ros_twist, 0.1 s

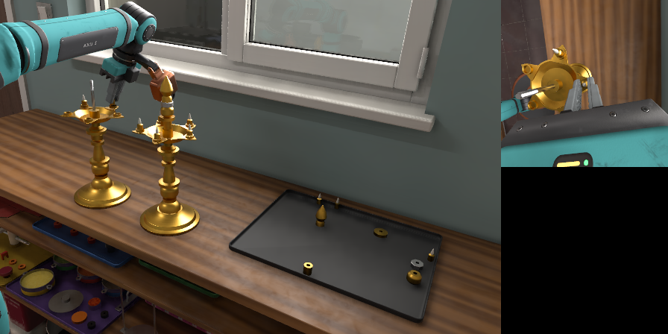R 605 -61 284, 11 39 -91, 97 -26 1, 13. Base. Camera -474 -572 622, 90 9 -42, 13 -99 6

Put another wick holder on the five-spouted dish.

twist: {linear: {x: 0.001, y: 0.000, z: -0.018}, angular: {x: 0.00, y: 0.00, z: 0.00}}
gripper: {position: 0.000}
cmd_vel: {linear: {x: 0.000, y: 0.000}, angular: {z: 0.00}}
